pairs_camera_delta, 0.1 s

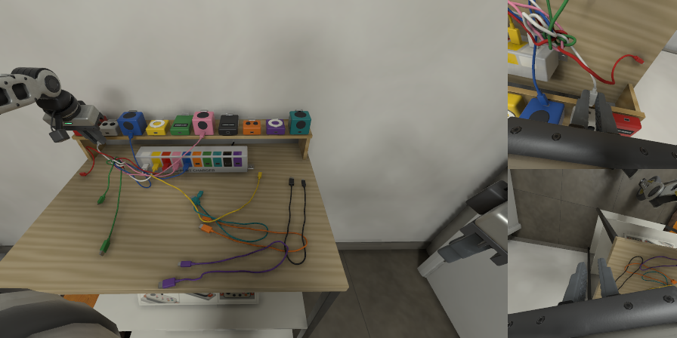R 300 119 330, -8 62 78, -90 30 -33, 19. L -459 -87 656, -1 45 89, -100 0 -1, 11. Base. Head 25 42. Camera 504, 0 -74 -67

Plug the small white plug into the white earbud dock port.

R: position x=+0 y=+0 z=+0 | L: position x=-1 y=-6 z=+7 rotation rx=+0.1 ry=-0.3 rz=+0.1 grip=-11 | base forward=+0 left=+0 turn_left=+0.0
